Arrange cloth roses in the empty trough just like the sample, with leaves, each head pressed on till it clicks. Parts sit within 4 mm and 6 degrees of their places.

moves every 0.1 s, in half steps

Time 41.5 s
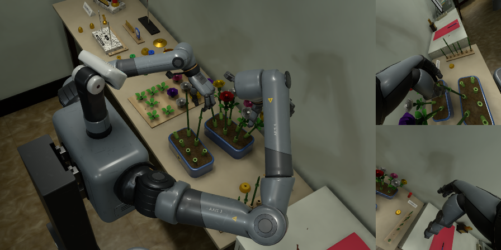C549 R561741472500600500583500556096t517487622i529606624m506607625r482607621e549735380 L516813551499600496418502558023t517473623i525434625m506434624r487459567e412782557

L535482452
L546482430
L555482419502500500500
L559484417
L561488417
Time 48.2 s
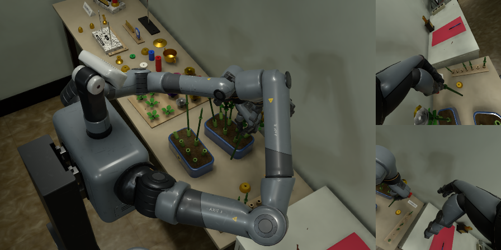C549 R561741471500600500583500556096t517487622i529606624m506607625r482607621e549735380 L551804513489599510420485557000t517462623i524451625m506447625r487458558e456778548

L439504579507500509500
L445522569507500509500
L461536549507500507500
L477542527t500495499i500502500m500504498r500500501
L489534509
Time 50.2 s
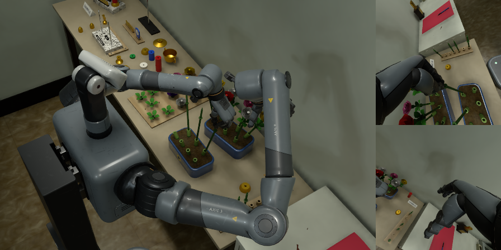C549 R561741471500600500583500556096t517487622i529606624m506607625r482607621e549735380 L531815527483597518421475556000t517463624i523453624m506447625r487458558e437783555

L498510502
L498510502
L498510500
L498510500
L500498500t501492498m500505498
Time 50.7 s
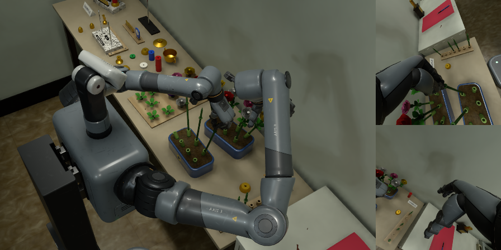C549 R561741471500600500583500556096t517487622i529606624m506607625r482607621e549735380 L531817527483597519421475555000t517463624i523454623m506447625r487458558e436783554

Lt501493498i500500499m500504498
hold
L500502500
Lr500500499
hold
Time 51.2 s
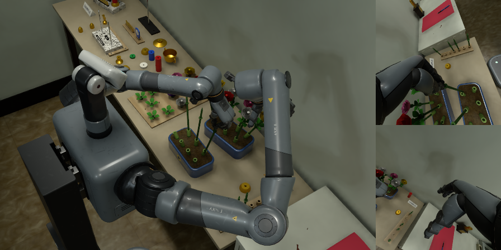C549 R561741472500600500583500556096t517487622i529606624m506607625r482607621e549735380 L531817527483597519421475555000t517463624i523455623m506448625r487458558e436783554

L500496498
L504488496
L507482491t500492498
L510482483r500499500
L513486476
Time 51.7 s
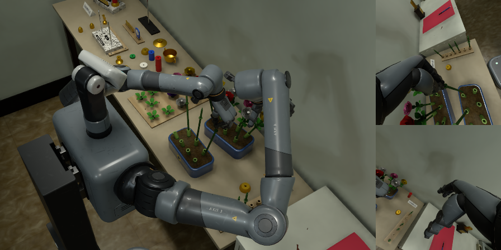C549 R561741472500600500583500556096t517487622i529606624m506607625r482607621e549735380 L532815526483597519421475555000t517463624i523455623m506447625r487458558e439782554

L515488474t501492497
L514490478m500505498r500500499
L507494489
hold
L498500500
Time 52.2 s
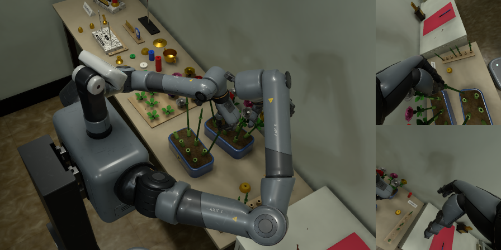C549 R561741471500600500583500556096t517487622i529606624m506607625r482607621e549735380 L535812521483597519421475555000t516464624i523455623m506448625r486457557e443782553

hold
hold
L492502515504502496500
L481506528507502491500
L479514529505502491500
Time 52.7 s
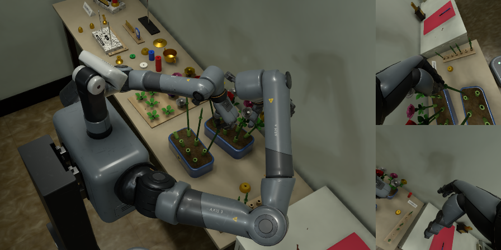C549 R561741471500600500583500556096t517487622i529606624m506607625r482607621e549735380 L534813523485597521421476556000t516464623i523455623m506448625r486457557e439782554

L484520520504502496500
L493514511
hold
hold
hold
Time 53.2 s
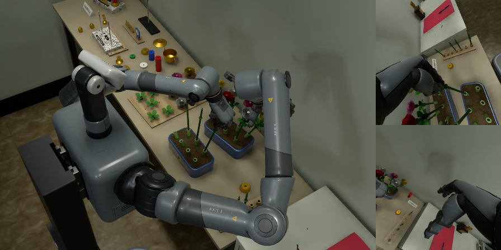C549 R561741471500600500583500556096t517487622i529606624m506607625r482607621e549735380 L531815527488597523420477556000t516464623i523456623m506448625r486457557e435783555

L498500500
L496504500
L496508500
L498510500
L500510502
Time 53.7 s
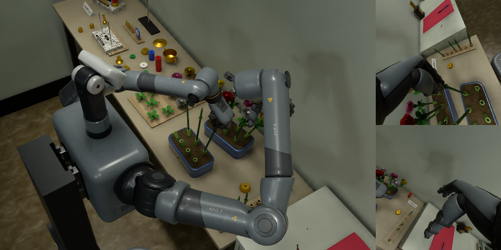C549 R561741472500600500583500556096t517487622i529606624m506607625r482607621e549735380 L531817527488597523420477556000t516464623i523455623m506447625r486457557e435784555

L498510502
L498510500
L496510500
L496510502
L498508502
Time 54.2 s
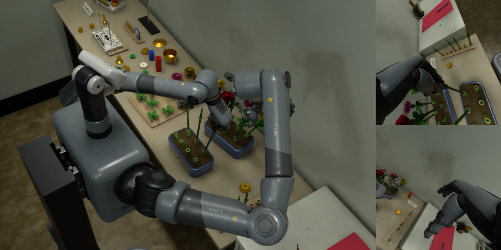C549 R561741472500600500583500556096t517487622i529606624m506607625r482607621e549735380 L530820527488597523420477556000t516464623i523455623m506447625r486457557e433784554

L498510502
L498510500
L498510502
L498510502
L498510500
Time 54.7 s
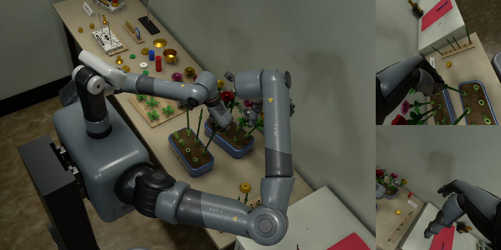C549 R561741472500600500583500556096t517487622i529606624m506607625r482607621e549735380 L530823528488597523420477556000t516463623i523456623m506447625r486457557e432785554

L498508500
L498506500
L498506502
L498506502
L498506500m500505497
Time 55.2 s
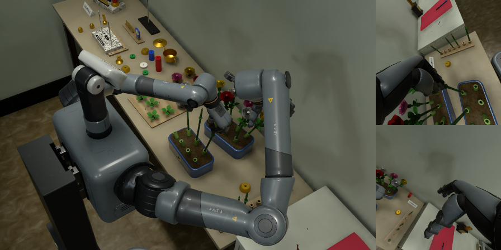C549 R561741471500600500583500556096t517487622i529606624m506607625r482607621e549735380 L529824528488597523420477556000t516463623i523455623m506447625r486457557e432786554

L498506500
L500500500
hold
hold
hold
hold
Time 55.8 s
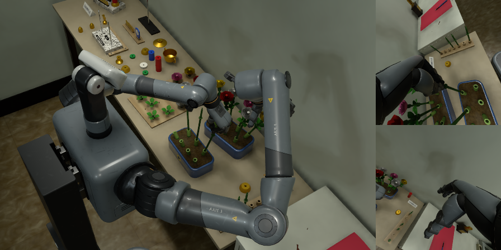C549 R561741471500600500583500556096t517487622i529606624m506607625r482607621e549735380 L529824528488597523420477556000t516463623i523455623m506448624r486457557e432786554

hold
Lt501493498m500504498
Lt500497499i500499500m500502499
Lt500501500m500499500
Lt500501500i500498501m500499500
Lt501501500i500497501m500498500
